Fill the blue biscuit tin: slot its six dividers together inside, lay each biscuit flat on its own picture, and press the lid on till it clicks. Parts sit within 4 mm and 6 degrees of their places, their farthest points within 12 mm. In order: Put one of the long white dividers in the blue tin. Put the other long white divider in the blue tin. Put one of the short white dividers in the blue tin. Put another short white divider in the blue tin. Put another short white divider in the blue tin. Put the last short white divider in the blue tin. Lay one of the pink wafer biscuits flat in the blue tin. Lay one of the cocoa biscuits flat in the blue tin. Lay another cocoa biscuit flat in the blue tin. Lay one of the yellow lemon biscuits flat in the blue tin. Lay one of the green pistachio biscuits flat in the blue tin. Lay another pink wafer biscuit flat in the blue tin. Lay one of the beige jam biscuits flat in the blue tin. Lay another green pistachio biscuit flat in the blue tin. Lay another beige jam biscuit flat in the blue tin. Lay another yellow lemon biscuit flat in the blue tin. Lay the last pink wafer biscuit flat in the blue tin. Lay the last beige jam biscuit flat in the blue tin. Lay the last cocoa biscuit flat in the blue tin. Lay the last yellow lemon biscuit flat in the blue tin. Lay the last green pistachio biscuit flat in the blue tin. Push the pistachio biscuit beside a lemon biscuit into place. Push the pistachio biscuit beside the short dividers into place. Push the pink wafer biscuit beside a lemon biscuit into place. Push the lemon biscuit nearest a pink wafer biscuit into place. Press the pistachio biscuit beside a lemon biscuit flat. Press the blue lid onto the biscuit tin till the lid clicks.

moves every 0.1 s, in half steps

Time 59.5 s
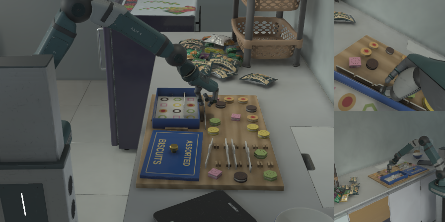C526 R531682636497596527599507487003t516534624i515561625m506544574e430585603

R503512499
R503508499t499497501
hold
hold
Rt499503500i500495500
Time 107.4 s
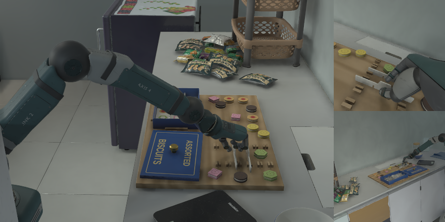C526 R549684560513590541599491487007t515531624i515563626m506544574e441596514

Rt500504500i501494500
Rt499504500i500494500
Rt499504500i500494500
Rt500504500i501494499
Rt500504500
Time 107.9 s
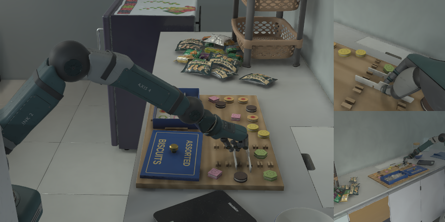C526 R549684560513590541599491487000t515537624i516553626m506544574e441596514

Ri500498500
Rt500503499i500496499m500500499
Rt501506498i501492498m500500497
hold
Rt501507498i501492498m500500497
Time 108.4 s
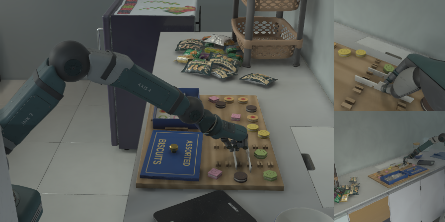C526 R549684560513590541599491487000t515538624i517552626m506544572e441596514

R500496500m500500497
R500478500m500500497
R500454500m500500497
R496426505498498499500
R489410513494492498500m500500497
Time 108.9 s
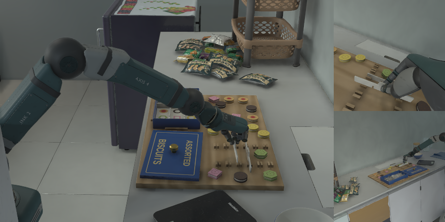C526 R549678560513590541599491487000t515538624i517551626m506544568e438593513

R473426530489482496500
R459452549484474492500
R452478561480468490500
R452488563478466489500
R451494560479466487500
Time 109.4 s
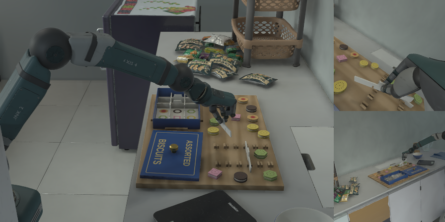C526 R539664571512595530598484512000t515538624i517551626m506544566e430588515

R450494562481466488500
R450494562481468488500
R450494562481468488500m500501499
R451494560482468486500
R451494560482466485500
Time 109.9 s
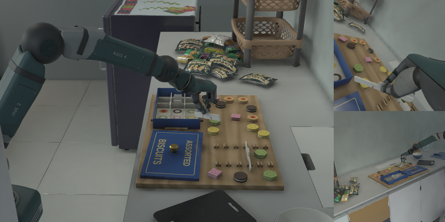C526 R528663585515597518589478541000t515538624i517551626m506545565e425586518

R448494561482468485500
R449494559484468487500
R449494559484468485500
R451494560482466485500
R449494559483466483500
